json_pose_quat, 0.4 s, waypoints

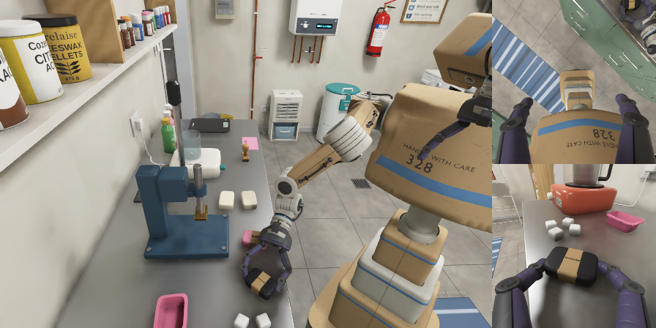R 607 -265 18, 86 28 -42, 31 -95 0, 72, tips 0 -48 146, 0 41 146. L 299 4 356, 6 3 -100, -1 -100 -3, 126, tips 0 75 146, 0 -74 147. Camera 962 -16 663, -63 -55 -55, -67 74 3
{"right": {"position": [0.607, -0.265, 0.018], "rotation": [0.084, -0.832, -0.132, -0.532], "gripper": 0.072, "thumb": [0.000, -0.048, 0.146], "index": [0.000, 0.041, 0.146]}, "left": {"position": [0.299, 0.004, 0.356], "rotation": [0.013, -0.999, 0.003, -0.031], "gripper": 0.126, "thumb": [0.000, 0.075, 0.146], "index": [0.000, -0.074, 0.147]}}

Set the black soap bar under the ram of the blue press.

{"right": {"position": [0.606, -0.265, 0.052], "rotation": [0.106, -0.825, -0.167, -0.529], "gripper": 0.057, "thumb": [0.000, -0.008, 0.137], "index": [0.000, -0.010, 0.127]}, "left": {"position": [0.299, 0.004, 0.355], "rotation": [0.012, -0.999, 0.003, -0.030], "thumb": [0.000, 0.074, 0.146]}}
